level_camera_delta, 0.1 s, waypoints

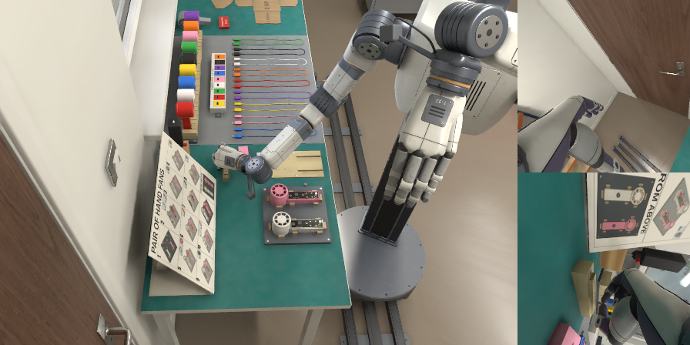R -88 1302 1058, -6 52 85, -100 -7 -3, 0, tips 17 36 106, 19 53 108, 6 44 65, -10 42 57, -21 41 52. L 242 584 452, 0 100 0, 41 0 91, 96, tips 15 12 123, 21 -106 124, 4 -106 125, -13 -107 122, -28 -104 102. Base. Camera 1342, 2 80 60, 100 -2 0

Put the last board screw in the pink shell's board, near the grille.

R501503501502500500501t500503499i500498499m500500501r500499500l500499501 L500500501 B500500500
